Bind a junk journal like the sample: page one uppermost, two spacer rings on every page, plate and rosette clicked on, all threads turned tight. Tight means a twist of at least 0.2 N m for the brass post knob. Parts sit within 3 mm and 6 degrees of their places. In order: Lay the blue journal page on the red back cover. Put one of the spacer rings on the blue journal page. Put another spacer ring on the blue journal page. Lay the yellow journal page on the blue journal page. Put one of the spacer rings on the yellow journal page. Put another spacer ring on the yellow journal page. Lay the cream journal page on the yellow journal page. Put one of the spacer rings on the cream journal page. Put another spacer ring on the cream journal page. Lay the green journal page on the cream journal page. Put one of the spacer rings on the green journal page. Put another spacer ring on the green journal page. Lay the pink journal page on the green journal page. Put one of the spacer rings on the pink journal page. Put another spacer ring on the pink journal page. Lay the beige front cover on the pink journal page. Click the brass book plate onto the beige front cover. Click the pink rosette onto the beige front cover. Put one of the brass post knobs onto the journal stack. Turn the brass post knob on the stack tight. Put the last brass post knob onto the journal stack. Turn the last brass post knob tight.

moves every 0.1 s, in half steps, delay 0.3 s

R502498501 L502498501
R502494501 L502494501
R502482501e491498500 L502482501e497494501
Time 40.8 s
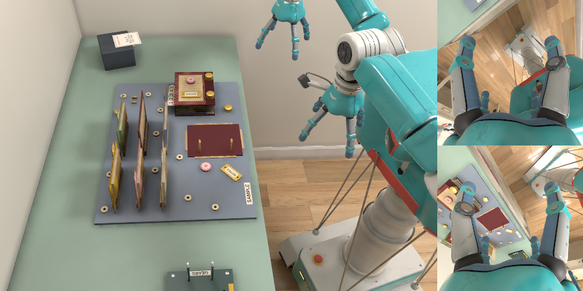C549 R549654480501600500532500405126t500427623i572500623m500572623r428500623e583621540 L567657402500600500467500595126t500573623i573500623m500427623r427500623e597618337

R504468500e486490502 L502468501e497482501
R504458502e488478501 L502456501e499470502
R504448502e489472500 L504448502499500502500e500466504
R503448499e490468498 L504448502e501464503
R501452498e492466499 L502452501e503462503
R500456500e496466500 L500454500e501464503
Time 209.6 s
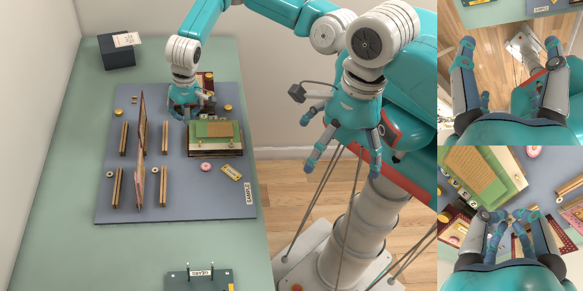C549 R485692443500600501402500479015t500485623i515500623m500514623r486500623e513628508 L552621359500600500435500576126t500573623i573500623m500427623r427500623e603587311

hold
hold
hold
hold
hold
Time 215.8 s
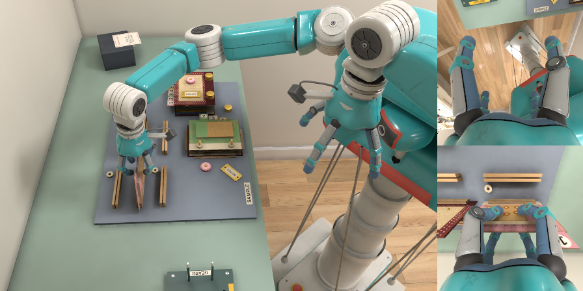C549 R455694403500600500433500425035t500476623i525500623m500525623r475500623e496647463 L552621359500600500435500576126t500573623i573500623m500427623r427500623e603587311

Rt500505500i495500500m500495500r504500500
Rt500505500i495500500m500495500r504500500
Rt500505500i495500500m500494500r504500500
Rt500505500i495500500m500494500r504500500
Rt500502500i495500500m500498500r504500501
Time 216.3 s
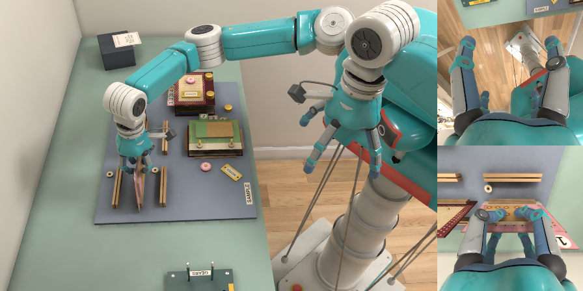C549 R455694403500600500433500425021t500484623i518500623m500518623r480500623e496647463 L552621359500600500435500576126t500573623i573500623m500427623r427500623e603587311

Rt500500499i494500499m500500499r504500500
Rt500499499i499500499r505500500
Rt500503499i497500498m500495498r503500499
Rt500507498i492500496m500489496r507500497
Rt500510496i486500494m500485494r511500494
Rt500510494i485500492m500485492r513500492
R502484501t500510495r513500493
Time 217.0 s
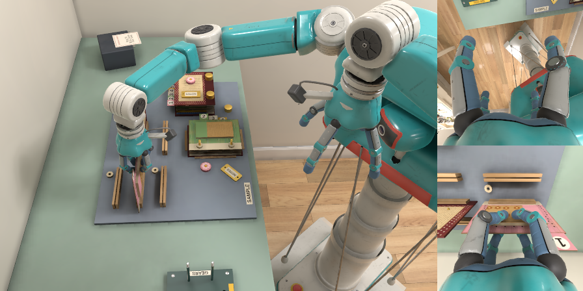C549 R455694403500600500433500425013t500488623i512500623m500514624r486500624e496647463 L552621359500600500435500576126t500573623i573500623m500427623r427500623e603587311

R502462501t500509495
R502436501r511500494
R502416501
R503400503498502499500e491448500
R507394510497506497500e494444508
R515418522493512490500e500462524
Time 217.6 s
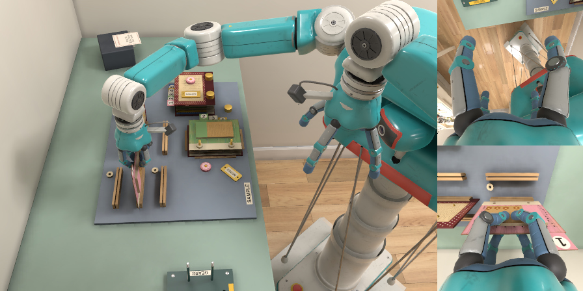C549 R455687403500600500433500425010t500489623i511500623m500513623r487500623e495644463 L552621359500600500435500576126t500573623i573500623m500427623r427500623e603587311

R525460533487520485500e506486546
R531494544484526482500e511504564
R532508547483528479500e516514568
R533512545483526479500
R533514545482526481500
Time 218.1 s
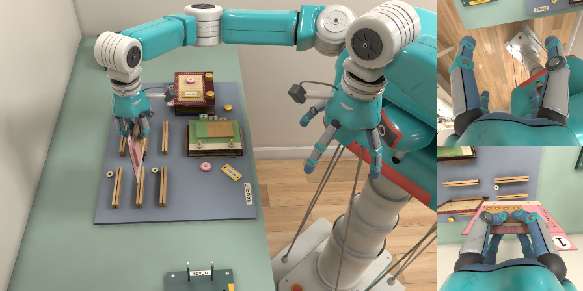C549 R458667407506600494427500432010t500489623i511500623m500513623r487500623e494634468 L552621359500600500435500576126t500573623i573500623m500427623r427500623e603587311

R533514545482528481500
R532512547482528481500
R532512547482526481500
R532514547482526481500
R533514545483528479500
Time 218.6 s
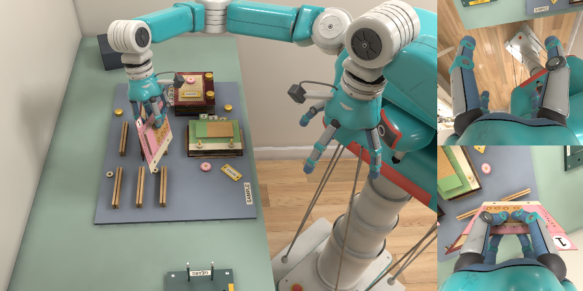C549 R468671420521594473411506454010t500489623i511500623m500513623r487500623e502637492 L552621359500600500435500576126t500573623i573500623m500427623r427500623e603588311

R534514546483528479500
R534514548484526482500
R532514547484526482500
R534516546483526479500
R536518548483526479500e556518551
